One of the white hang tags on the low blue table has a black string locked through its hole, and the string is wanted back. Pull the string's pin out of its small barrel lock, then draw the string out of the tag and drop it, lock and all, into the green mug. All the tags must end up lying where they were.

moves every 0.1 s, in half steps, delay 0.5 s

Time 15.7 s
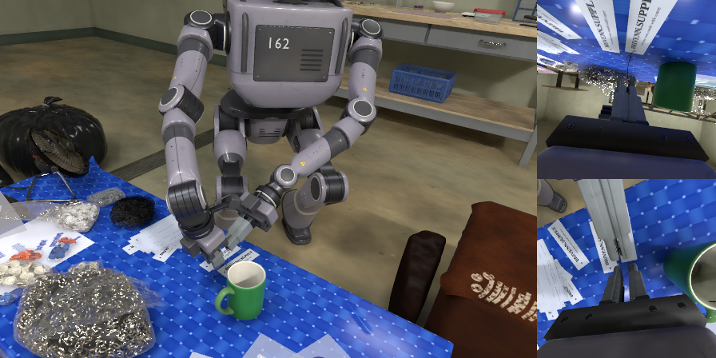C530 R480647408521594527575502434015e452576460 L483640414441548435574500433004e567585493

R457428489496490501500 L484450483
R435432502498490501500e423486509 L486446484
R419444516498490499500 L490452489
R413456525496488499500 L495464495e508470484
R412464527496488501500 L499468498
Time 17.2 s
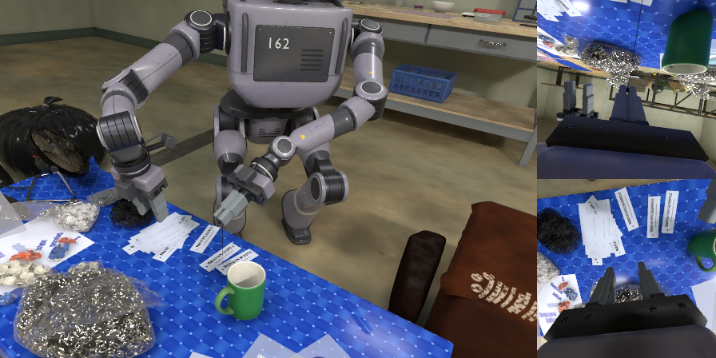C530 R445619413513597522590498455041e415570470 L480617409441548435574500433004e570569484

L498480499
hold
hold
hold
R509508504490502489460 L500502500
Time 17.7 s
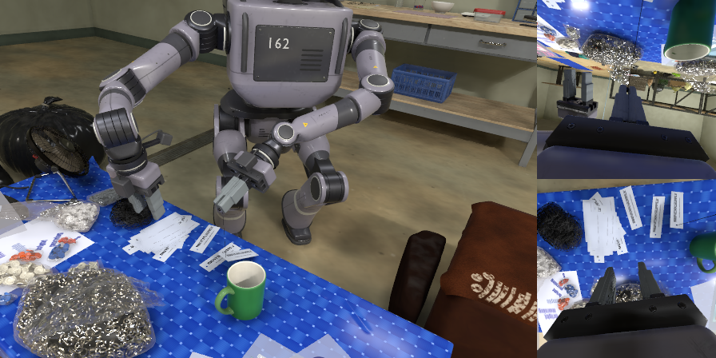C530 R444619413513597522590498457041e415570470 L480609409441548435574500433004e572565482

R522516510479502478500 L498506499
R539530518476504475500 L497512497
R557540525476504473500 L497516495
R574550534476502473500e467530555 L495522495
R581556538476502473500 L494526492
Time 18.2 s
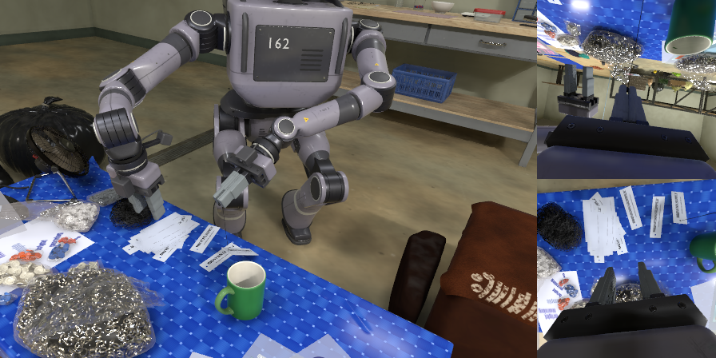C530 R445619413514597521590497457041e414571471 L480607409441548435574500433004e572564482

R585560539476504473500 L493526494
R583560536477504471500 L495522495
R582558528477502471500 L495518495
R575554515476504473500 L495514495
R566550501476504473500 L499510498
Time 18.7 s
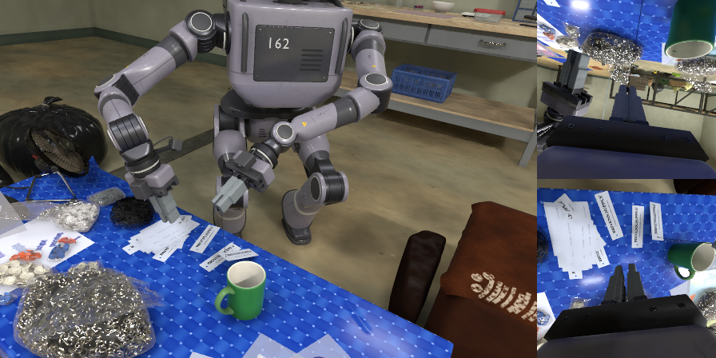C530 R459629420537593499585466459000e404579485 L479611408441548435574500433004e569566483

R557546488477502475500 L501506498
R547540479484502483500 L498504499
R539532477492502492500
R530526481
R525520484
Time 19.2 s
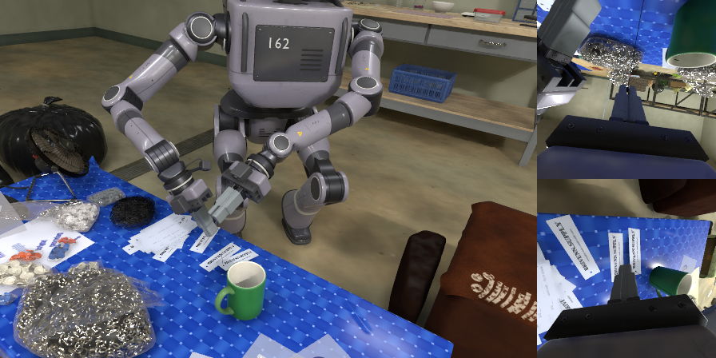C530 R480644427558578479571438466000e406591497 L477616407441548435574500433004e565568484

R518512488500500500500
R510508492
R505504497
hold
hold
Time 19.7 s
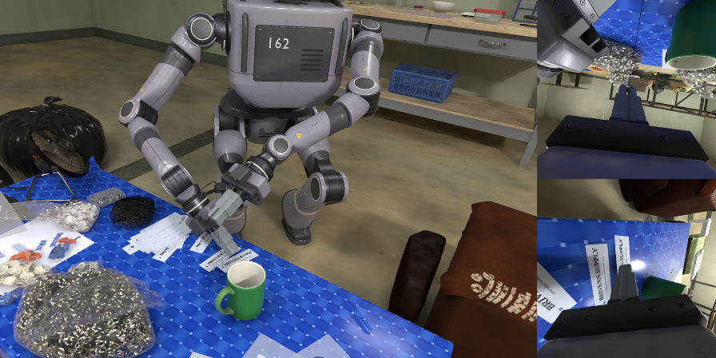C530 R491653422566569471563428472000e416598496 L477617407441548435574500433004e565569484

hold
hold
hold
hold
hold
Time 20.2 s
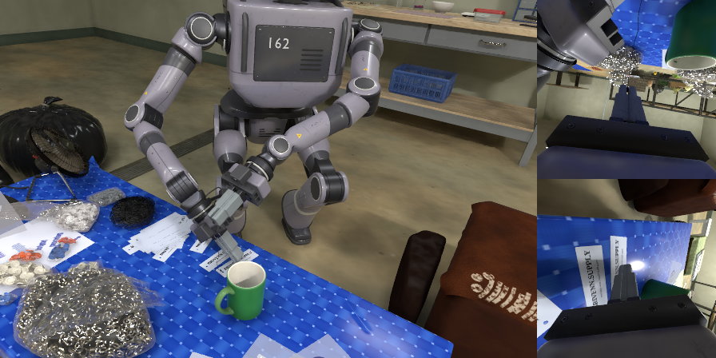C530 R493654421566569471563428472000e418599495 L477617407441548435574500433004e565569484

hold
hold
hold
hold
hold
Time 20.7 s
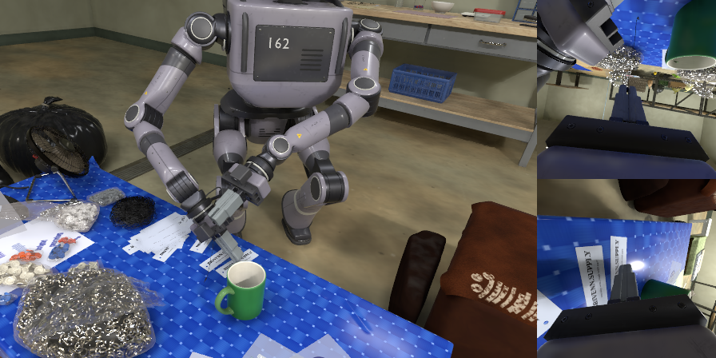C530 R493654421566569471563428472000e417599495 L477617407441548435574500433004e565569484

hold
hold
hold
hold
hold
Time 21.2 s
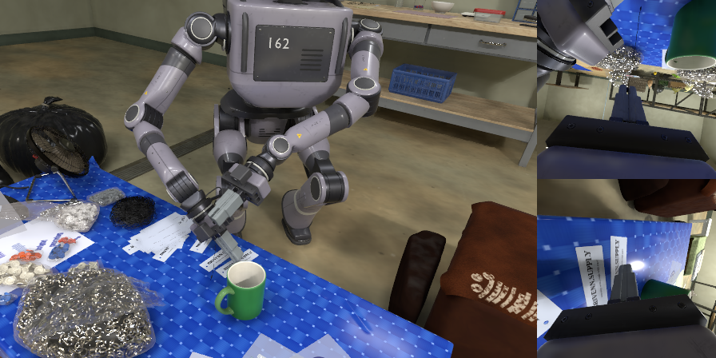C530 R493654421566569471563428472000e417599495 L477617407441548435574500433004e565569484

hold
hold
hold
hold
hold
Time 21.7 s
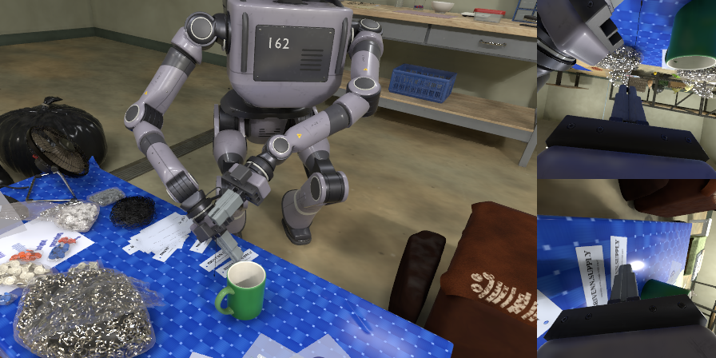C530 R493654421566569471563428472000e417599495 L477617407441548435574500433004e565569484

R492494506500500500540 L500494500
R482484514 L500486500498498499500e505494497
R468468527 L500474500496496501500e509492496
R457456536 L500466500496496501500e512490495
R439444536502494509500 L503454497498496501500
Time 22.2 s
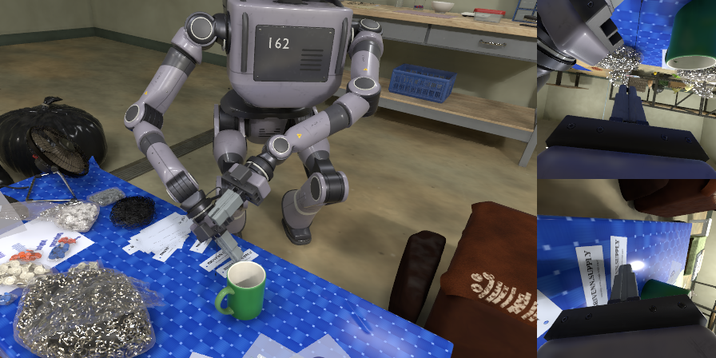C530 R493654421566569471563428472000e417599495 L477617407441548435574500433004e565569484

R427436526502486517500 L505442495498496501500
R419434510503482521500 L509436490496496499500
R416436498503482521500 L513434481
R413434492503484521500 L524438471498498501500
R414436488503484521500 L530444466496498501500
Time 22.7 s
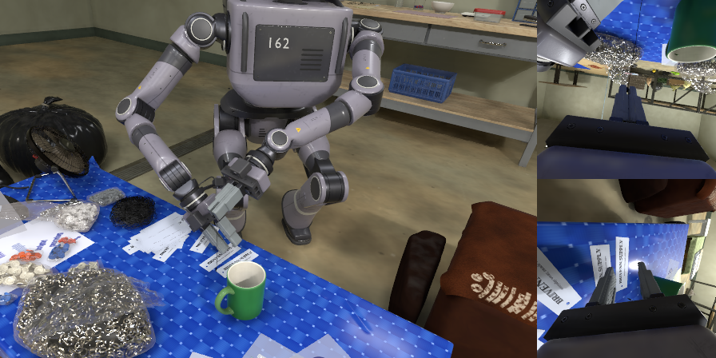C530 R485647427566570471564428472040e405592500 L477611407443546432576499435004e567566483

R419442487503484521500 L536458458496496501500
R426446489503484521500 L542468451e510466494
R438456492503484521500 L542480451498496501500e507472498
R452466494503484521500 L539488454496496501500
R466476495502484523500 L532498463
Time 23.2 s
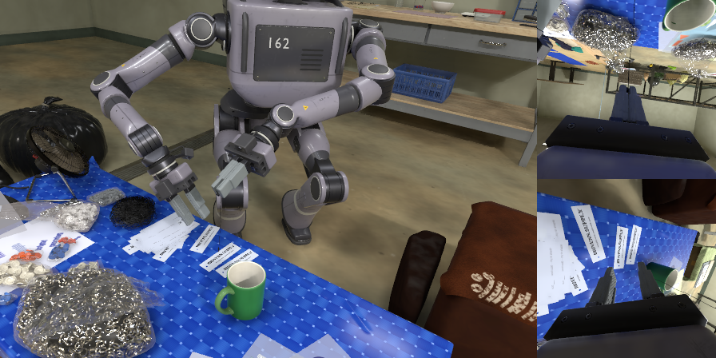C530 R463630428554582481580443481040e393576499 L481595402444544430578497437004e572557480

R478486496503484521500 L527500470498498499500
R490494499503490513500 L518500480496496499500
R498498499 L512500487
hold
L501500498500498500500
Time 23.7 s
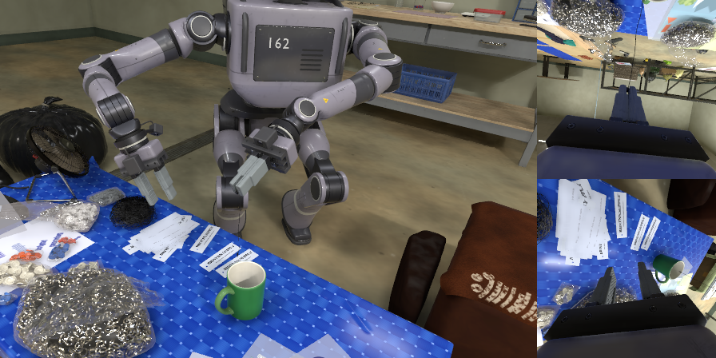C530 R446618426539592490592460493040e392568495 L492588390447542426580496440004e573551479

hold
hold
hold
hold
hold
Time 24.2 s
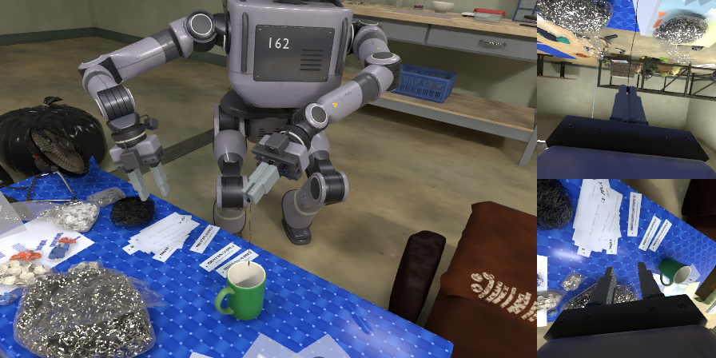C530 R444616426532595493595468498040e393568493 L495588386448540425581494441004e572551479

hold
hold
R500504500 L500504500
R500516500e498514499 L500516500e502516501
R500530500e498528499 L500530500e502530501
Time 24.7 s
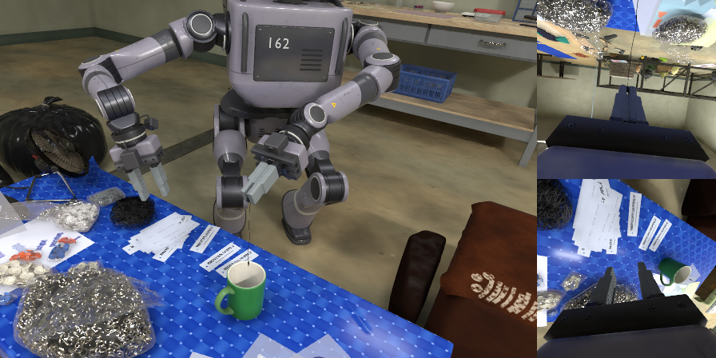C530 R444616426532595493595468498040e393568493 L495588386449540424581494442004e572551479

R500534500e500534500 L500534500e502534501
R500520500e500522500 L500520500e502520501
L500508500
hold
R500500500
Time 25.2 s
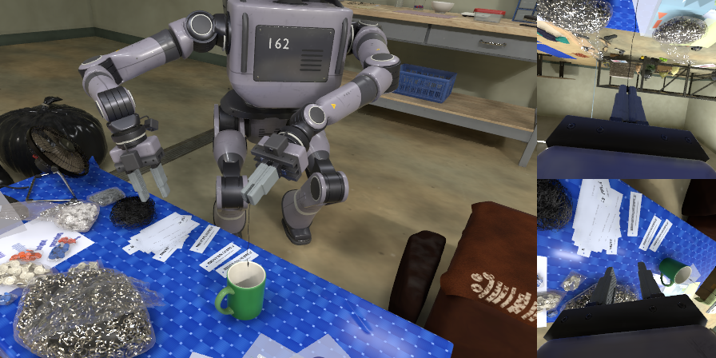C530 R444619426532595493595468498040e392571493 L495591386449540424581494442004e572555479

hold
hold
L500510500
L500522500
L502538499
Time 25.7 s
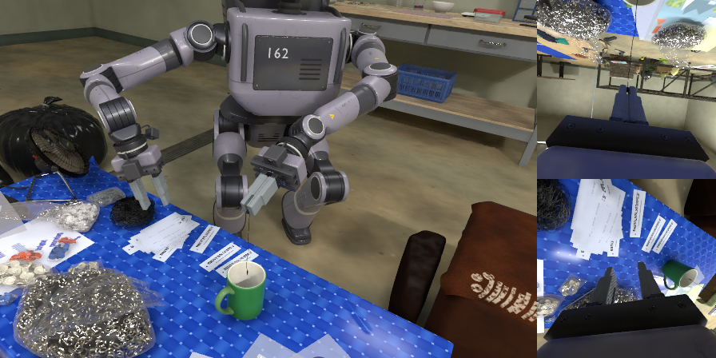C530 R444622426532595493595468498040e392574493 L495594386449540424581494442004e572557479

L502552499
L501566502
L503572505
L504572507
L506566508
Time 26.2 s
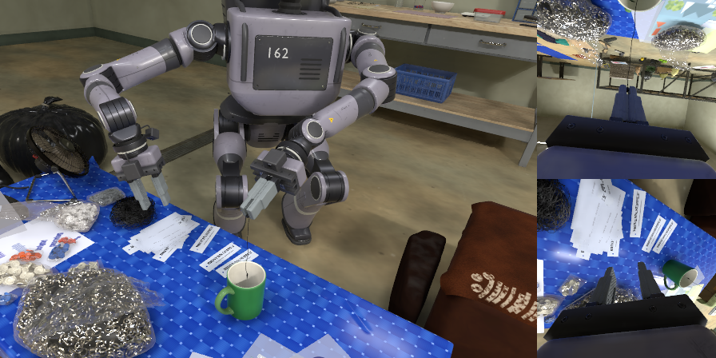C530 R444623426532595493595468498040e392574493 L496599386449540424581494442004e571560479

L504556507
L504544507
L502530507
L503518503
L500508500
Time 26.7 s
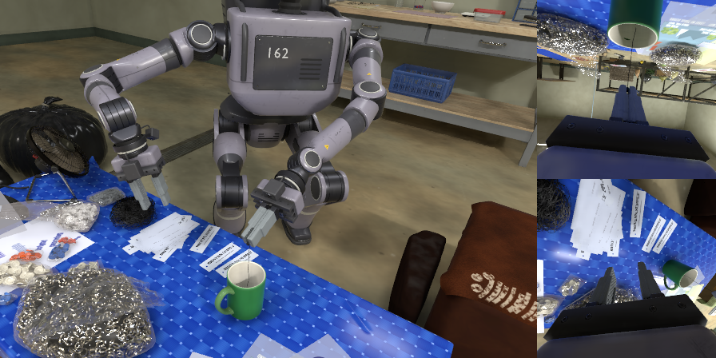C530 R444623426532595493595468498040e392574493 L496617387449540424581495442004e567573483

L500502500
hold
hold
hold
hold
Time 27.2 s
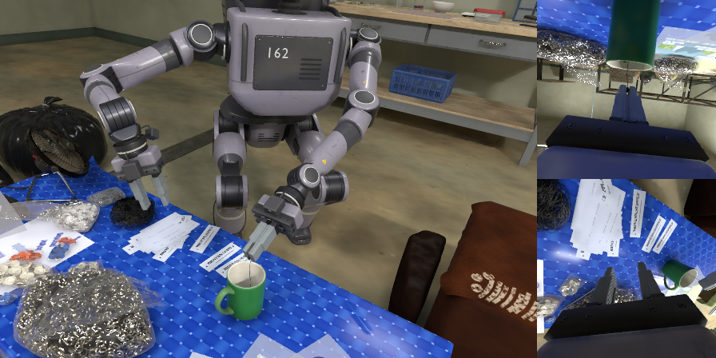C530 R444623426532595493595468498040e392574493 L497624388449540424581495442004e565577485

hold
hold
hold
hold
L500500500500500500514
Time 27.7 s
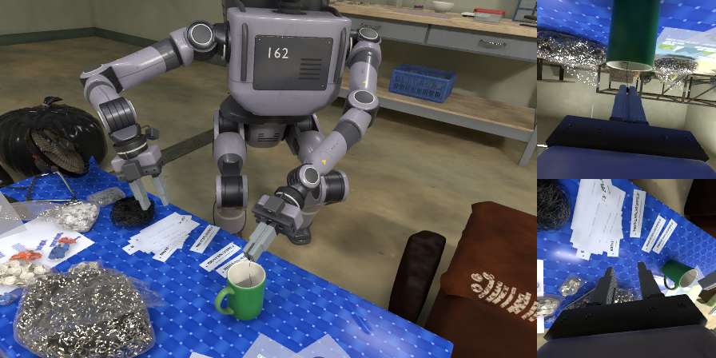C530 R444623426532595493595468498040e392574493 L497624388449540424581495442004e565577485

L500500500500500500512
hold
hold
hold
hold
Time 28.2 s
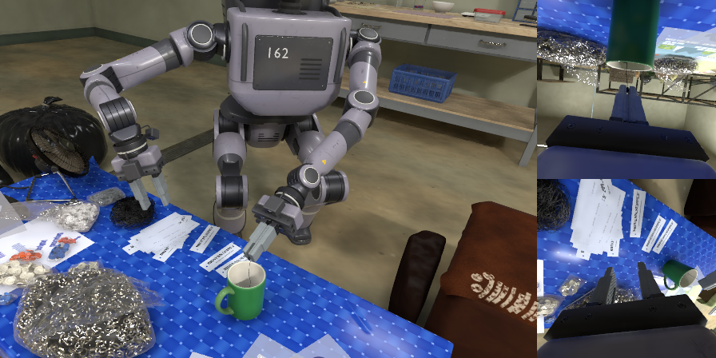C530 R444623426532595493595468498040e392574493 L497624388449540424581495442004e565577485

L501500504500500500524
L506492510
L514480518
L521464530
L531452541
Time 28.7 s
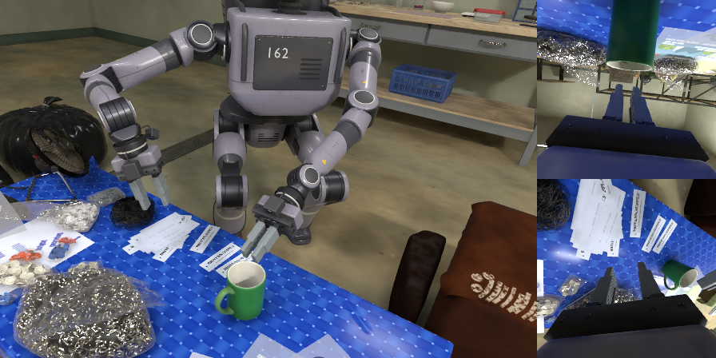C530 R444623426532595493595468498040e392574493 L497624388449540424581495442016e565577485

L536440551
L537436555
L534440552e576484510
L530452545e560480508
L523462537
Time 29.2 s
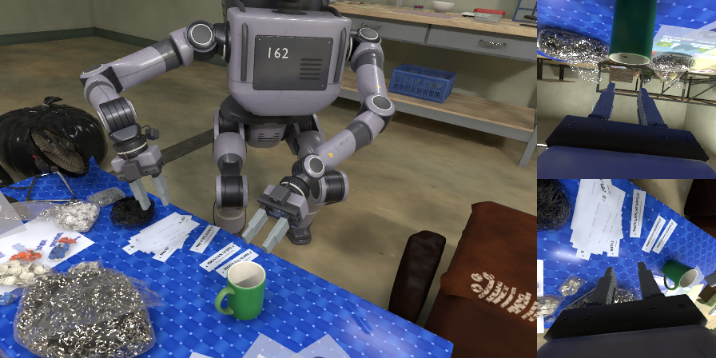C530 R444623426532595493595468498040e392574493 L501617395449540424581495442040e581580485

L518470527
L510480517
L506490510
hold
hold
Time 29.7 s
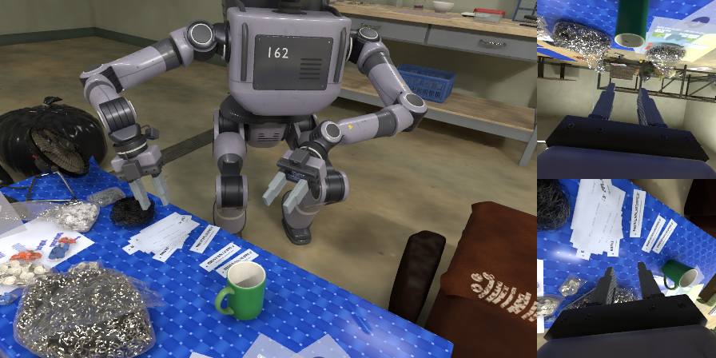C530 R444623426532595493595468498040e392574493 L510603407449540424581495442040e600577488

L500500500
hold
hold
L500500500498500499500
hold
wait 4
